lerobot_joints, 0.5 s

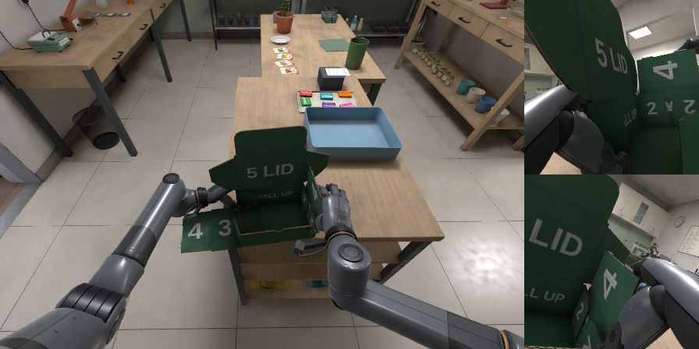R joints 3 53 -56 121 -42 -63 109, 488 -154 884, 54 10 -83, 82 -27 50, 96, tips 17 -10 123, 29 106 123, 6 107 125, -18 107 121. L joints 22 16 -11 64 108 -63 -64, 572 36 810, -7 -81 -58, -60 50 -62, 49, tips 19 -21 121, 27 -87 124, 6 -86 124, -16 -87 121. Torso joints 686. Base. Head 0 49. Camera 126 -2 1438, 66 0 -75, 0 -100 0
{"right_j1.pos": 2.7, "right_j2.pos": 53.0, "right_j3.pos": -55.7, "right_j4.pos": 121.3, "right_j5.pos": -42.4, "right_j6.pos": -62.7, "right_j7.pos": 108.6, "right_grip.pos": 100, "right_thumb_x.pos": 17.1, "right_thumb_y.pos": -10.3, "right_thumb_z.pos": 122.5, "right_index_x.pos": 29.0, "right_index_y.pos": 105.6, "right_index_z.pos": 123.5, "right_middle_x.pos": 5.6, "right_middle_y.pos": 106.7, "right_middle_z.pos": 124.9, "right_ring_x.pos": -18.0, "right_ring_y.pos": 107.0, "right_ring_z.pos": 121.3, "left_j1.pos": 22.0, "left_j2.pos": 15.9, "left_j3.pos": -11.0, "left_j4.pos": 63.5, "left_j5.pos": 107.9, "left_j6.pos": -63.1, "left_j7.pos": -64.1, "left_grip.pos": 51, "left_thumb_x.pos": 19.4, "left_thumb_y.pos": -21.0, "left_thumb_z.pos": 121.0, "left_index_x.pos": 27.2, "left_index_y.pos": -86.8, "left_index_z.pos": 124.4, "left_middle_x.pos": 5.6, "left_middle_y.pos": -86.4, "left_middle_z.pos": 124.4, "left_ring_x.pos": -16.1, "left_ring_y.pos": -86.5, "left_ring_z.pos": 120.9, "t1.pos": 686.0, "forward.pos": 0.0, "left.pos": 0.0, "turn_left.pos": 0.0, "pan.pos": 0.0, "tilt.pos": 48.7}

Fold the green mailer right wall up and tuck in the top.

{"right_j1.pos": 2.9, "right_j2.pos": 52.9, "right_j3.pos": -55.7, "right_j4.pos": 121.1, "right_j5.pos": -42.2, "right_j6.pos": -62.8, "right_j7.pos": 108.5, "right_grip.pos": 100, "right_thumb_x.pos": 17.2, "right_thumb_y.pos": -8.1, "right_thumb_z.pos": 122.9, "right_index_x.pos": 28.9, "right_index_y.pos": 100.9, "right_index_z.pos": 124.6, "right_middle_x.pos": 5.6, "right_middle_y.pos": 106.8, "right_middle_z.pos": 124.9, "right_ring_x.pos": -17.5, "right_ring_y.pos": 107.0, "right_ring_z.pos": 121.3, "left_j1.pos": 21.8, "left_j2.pos": 15.6, "left_j3.pos": -10.6, "left_j4.pos": 61.9, "left_j5.pos": 107.9, "left_j6.pos": -63.6, "left_j7.pos": -65.8, "left_grip.pos": 55, "left_thumb_x.pos": 17.0, "left_thumb_y.pos": -12.6, "left_thumb_z.pos": 123.8, "left_index_x.pos": 26.5, "left_index_y.pos": -79.3, "left_index_z.pos": 124.4, "left_middle_x.pos": 5.6, "left_middle_y.pos": -82.3, "left_middle_z.pos": 124.5, "left_ring_x.pos": -14.9, "left_ring_y.pos": -78.1, "left_ring_z.pos": 120.9, "t1.pos": 685.5, "forward.pos": 0.0, "left.pos": 0.0, "turn_left.pos": 0.0, "pan.pos": 0.0, "tilt.pos": 48.7}
